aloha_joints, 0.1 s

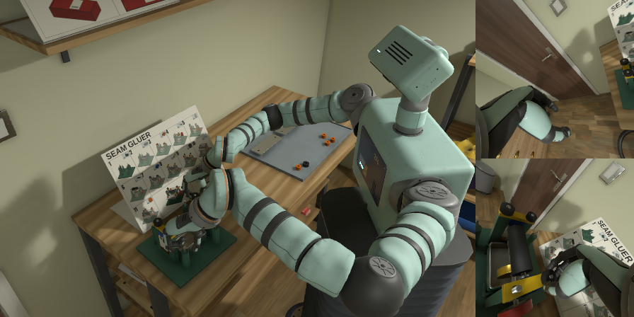R joints 58 40 -51 96 65 -101 98, 563 -137 158, 0 1 -100, 99 -14 0, 17, tips 10 24 104, 21 54 105, 3 54 106. L joints 94 71 -75 101 99 -82 79, 558 233 347, 0 0 -100, -100 0 0, 21, tips 13 -16 104, 13 -62 105, 5 -37 62. Torso joints 311. Base. Camera 463 763 992, -3 -79 -61, -100 4 0
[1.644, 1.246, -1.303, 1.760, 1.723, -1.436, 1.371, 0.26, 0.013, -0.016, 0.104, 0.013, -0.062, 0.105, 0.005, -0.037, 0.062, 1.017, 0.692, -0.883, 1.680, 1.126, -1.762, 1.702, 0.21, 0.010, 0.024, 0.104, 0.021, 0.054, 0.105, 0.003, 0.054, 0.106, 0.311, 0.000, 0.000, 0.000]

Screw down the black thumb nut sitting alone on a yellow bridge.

[1.644, 1.245, -1.303, 1.760, 1.723, -1.436, 1.372, 0.26, 0.013, -0.016, 0.104, 0.013, -0.062, 0.105, 0.005, -0.037, 0.062, 1.030, 0.649, -0.886, 1.654, 1.144, -1.907, 1.904, 0.03, 0.016, 0.053, 0.091, 0.018, 0.040, 0.100, 0.004, 0.037, 0.098, 0.311, 0.000, 0.000, 0.000]
